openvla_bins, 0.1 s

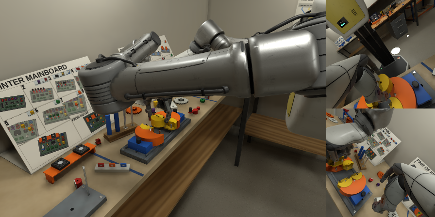R 63 -99 1000, 0 89 46, -98 -10 19, 41, tips 12 11 134, 17 90 135, 7 47 80, -11 44 71. L -15 31 862, -1 90 44, -88 -22 42, 33, tips 13 -15 134, 16 -80 135, 7 -49 68, -11 -47 60. Base. Camera 533, 0 -89 -45

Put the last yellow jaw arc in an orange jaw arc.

133 124 131 127 124 125 101 128 128 128 128 128 128 128 128 128 128 128 128 128 131 130 128 130 129 45 128 128 128 128 128 128 128 128 128 128 128 128 128 128 128
